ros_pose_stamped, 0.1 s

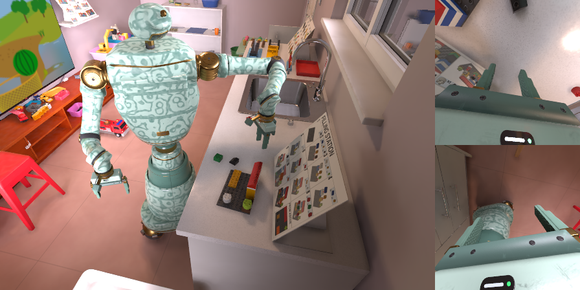R 362 -241 335, 0 0 -100, 0 -100 0, 110. L 360 422 513, 1 0 -100, -100 -7 -1, 50. Base. Camera 1136 42 1196, -75 17 -64, 22 98 1
right_pose: {position: {x: 0.3618, y: -0.2414, z: 0.3350}, orientation: {x: -1.000, y: 0.000, z: 0.000, w: 0.001}}
right_gripper: {position: 0.1100}
left_pose: {position: {x: 0.3597, y: 0.4222, z: 0.5126}, orientation: {x: -0.731, y: 0.682, z: -0.005, w: 0.004}}
left_gripper: {position: 0.0503}
base: {forward: 0.0000, left: 0.0000, turn_left: 0.000}

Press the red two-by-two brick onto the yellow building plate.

right_pose: {position: {x: 0.3621, y: -0.2414, z: 0.3344}, orientation: {x: -1.000, y: 0.000, z: 0.000, w: 0.000}}
left_pose: {position: {x: 0.3220, y: 0.4692, z: 0.5132}, orientation: {x: -0.804, y: 0.595, z: -0.002, w: 0.001}}
left_gripper: {position: 0.0573}
base: {forward: 0.0002, left: 0.0000, turn_left: 0.000}
